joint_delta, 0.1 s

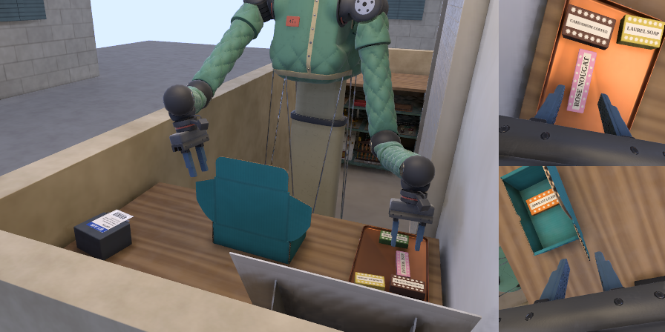R joints 49 7 -39 69 48 -94 -51, 928 38 235, 1 31 -95, 100 -5 0, 40. L joints 12 17 20 88 14 -90 -8, 734 608 73, 26 6 -96, 22 -98 0, 52. Torso joints 943. Base. Camera 1795 709 709, -80 -46 -39, -51 86 2

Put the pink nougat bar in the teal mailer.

R500500500499500500500500 L507498493456496538496500 B500500500
